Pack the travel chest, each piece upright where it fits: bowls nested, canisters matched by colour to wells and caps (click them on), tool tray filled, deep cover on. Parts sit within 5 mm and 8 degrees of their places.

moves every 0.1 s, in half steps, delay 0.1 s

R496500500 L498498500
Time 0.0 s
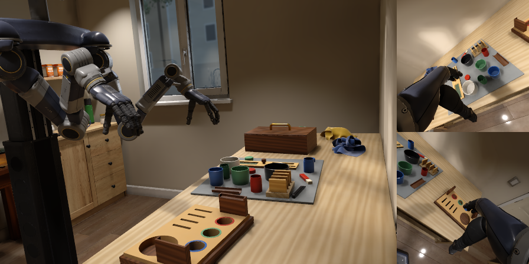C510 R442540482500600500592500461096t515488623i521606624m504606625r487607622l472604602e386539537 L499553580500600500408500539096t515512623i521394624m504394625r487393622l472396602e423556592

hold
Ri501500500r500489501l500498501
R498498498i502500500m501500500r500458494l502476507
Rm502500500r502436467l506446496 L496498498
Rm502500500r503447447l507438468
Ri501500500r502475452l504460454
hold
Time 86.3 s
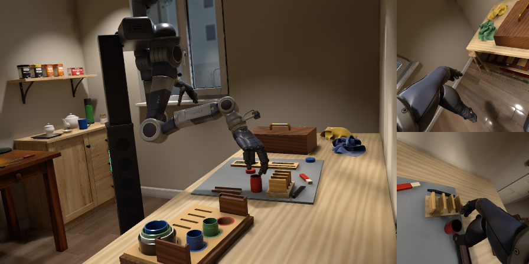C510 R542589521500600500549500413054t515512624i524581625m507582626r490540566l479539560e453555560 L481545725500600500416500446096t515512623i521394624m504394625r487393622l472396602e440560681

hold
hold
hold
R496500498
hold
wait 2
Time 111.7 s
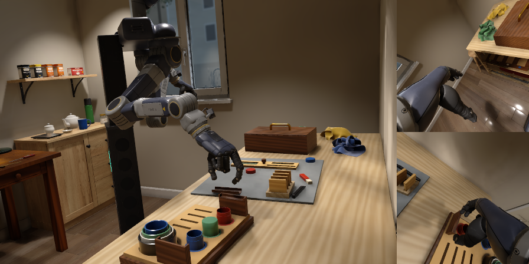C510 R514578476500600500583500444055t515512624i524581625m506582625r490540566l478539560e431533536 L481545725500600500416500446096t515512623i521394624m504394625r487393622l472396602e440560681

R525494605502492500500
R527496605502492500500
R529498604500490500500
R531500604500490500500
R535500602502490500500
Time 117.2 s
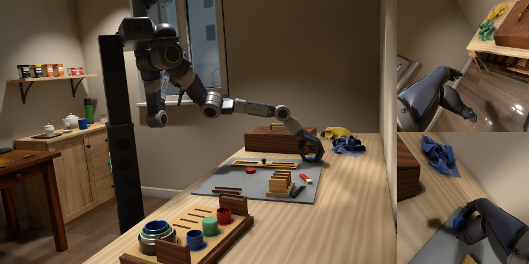C510 R613605595500600500599500484033t515523624i524570625m505571625r490540562l479539556e511540608 L481545725500600500416500446096t515512623i521394624m504394625r487393622l472396602e440560681

Rr500500497l500500498
hold
R498494498r500501497l500501498
R494480494
R487466483500502498500
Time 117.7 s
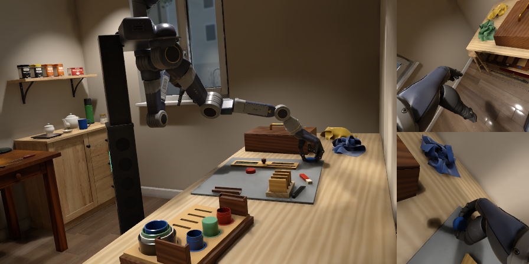C510 R613604594500600500599500484033t515522624i524570625m505570625r490541558l479540553e511540608 L481545725500600500416500446096t515512623i521394624m504394625r487393622l472396602e440560681

R470456462500506498500r500501499l500501499
R455452442500508500500
R446456427500508500500
R440464419500510498500r499501499l500501499e464524492
R438470417500512498500e466522490
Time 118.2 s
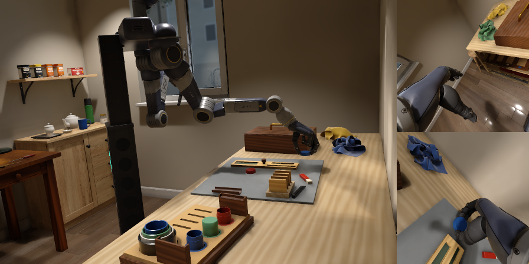C510 R602593580502600500598498478032t515522624i524570625m505570625r490542557l478541552e503545609 L481545725500600500416500446096t515512623i521394624m504394625r487393622l472396602e440560681

R436472417500512498500
R436474415498514498500
R436478415498514498500
R436480415500514498500
R434482415500516498500
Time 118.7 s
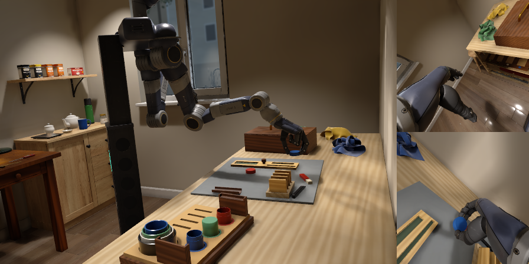C510 R585586557504600498594495466032t515522624i524570625m505570625r490542556l478542551e493552603 L481545725500600500416500446096t515512623i521394624m504394625r487393622l472396602e440560681

R434482415498518498500e481512481
R436484415498518498500e487508483
R436484415498518498500e487508479
R434486415498518498500e489508477
R434488415498518498500e495506480
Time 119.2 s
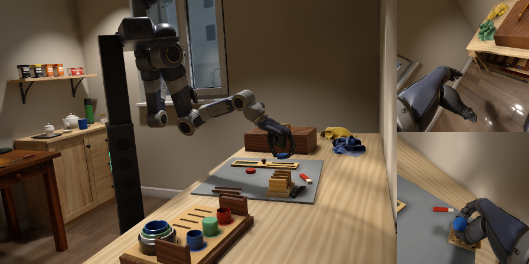C510 R567581533507600496586492450032t515522624i524570625m505570625r490542556l478542551e487555597 L481545725500600500416500446096t515512623i521394624m504394625r487393622l472396602e440560681

R436488415498518496500e501504482
R436488415498518496500e509502482
R434490415496518498500e517500483
R434490417496518498500e525498483
R436490415496520496500
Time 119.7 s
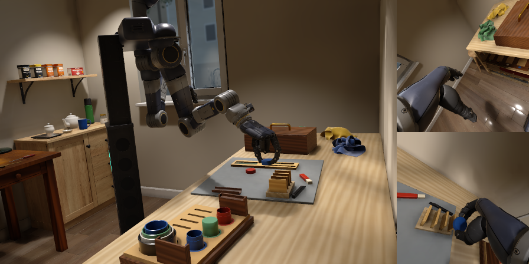C510 R549578509509599493576489436032t515522624i524570625m505570625r490542556l478542551e489556592 L481545725500600500416500446096t515512623i521394624m504394625r487393622l472396602e440560681

R436492415496520496500
R434494415496518498500
R434496415496518498500
R436496415496518498500
R434496415496518498500
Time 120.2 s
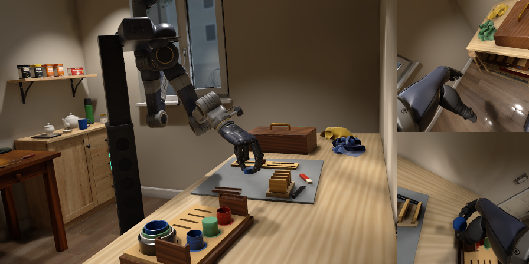C510 R532577485510599488563485424032t515522624i524570625m505570625r490542556l478542551e499554583 L481545725500600500416500446096t515512623i521394624m504394625r487393622l472396602e440560681

R434498415496518498500e539478440
R434500415496516498500e535476434
R434500417496516498500e524476429
R434502417496516498500e512476428
R436506417496514500500e504474426
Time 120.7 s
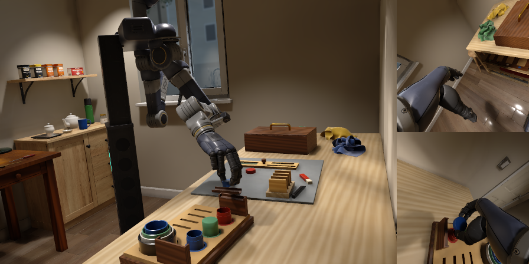C510 R514577461510598485550482416032t515522624i524570625m505570625r490542556l478542551e508548565 L481545725500600500416500446096t515512623i521394624m504394625r487393622l472396602e440560681

R434510417496514500500e498474424
R436512417496512500500e488474423
R438518419496510500500e478472425
R442526425496510498500e471474431
R451534440496510498500
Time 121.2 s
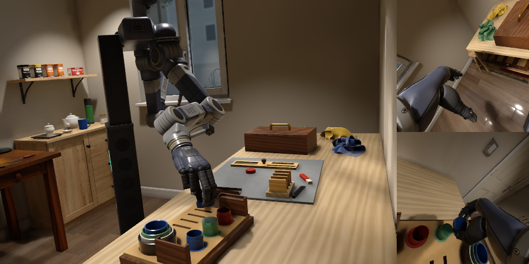C510 R496581438508598481540479411032t515522624i524570625m505570625r490542556l478542551e506540543 L481545725500600500416500446096t515512623i521394624m504394625r487393622l472396602e440560681

R464536456
R481530477498504500500
R492524494
hold
R500502502
